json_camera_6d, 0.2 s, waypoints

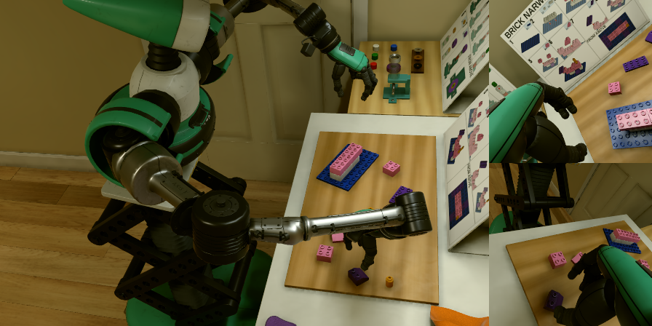R 231 188 1119, -2 80 60, -39 -56 73, 27, tips 15 17 124, 15 76 125, 6 43 74, -10 40 66, -21 39 60. L 278 -179 1399, 14 76 63, -93 -11 34, 45, tips 15 -17 124, 24 -76 125, 7 -77 125, -10 -41 66, -22 -39 59. Base. Camera 1743, -14 -76 -64
{"right": {"position": [0.231, 0.188, 1.119], "rotation": [-0.922, 0.221, -0.318, -0.387, -0.559, 0.733], "gripper": 0.027, "thumb": [0.015, 0.017, 0.124], "index": [0.015, 0.076, 0.125], "middle": [0.006, 0.043, 0.074], "ring": [-0.010, 0.040, 0.066], "little": [-0.021, 0.039, 0.060]}, "left": {"position": [0.278, -0.179, 1.399], "rotation": [-0.327, 0.638, -0.697, -0.935, -0.108, 0.339], "gripper": 0.045, "thumb": [0.015, -0.017, 0.124], "index": [0.024, -0.076, 0.125], "middle": [0.007, -0.077, 0.125], "ring": [-0.010, -0.041, 0.066], "little": [-0.022, -0.039, 0.059]}, "base": [0.000, 0.000, 0.000]}

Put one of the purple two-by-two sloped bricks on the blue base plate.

{"right": {"position": [0.238, 0.208, 1.139], "rotation": [-0.894, 0.253, -0.371, -0.449, -0.534, 0.717], "gripper": 0.028, "thumb": [0.015, 0.017, 0.124], "index": [0.015, 0.076, 0.125], "middle": [0.006, 0.043, 0.075], "ring": [-0.010, 0.040, 0.066], "little": [-0.022, 0.039, 0.060]}, "left": {"position": [0.291, -0.195, 1.419], "rotation": [-0.253, 0.651, -0.716, -0.957, -0.058, 0.286], "gripper": 0.044, "thumb": [0.015, -0.017, 0.124], "index": [0.024, -0.076, 0.125], "middle": [0.007, -0.077, 0.125], "ring": [-0.010, -0.040, 0.066], "little": [-0.021, -0.040, 0.059]}, "base": [0.000, 0.000, 0.000]}
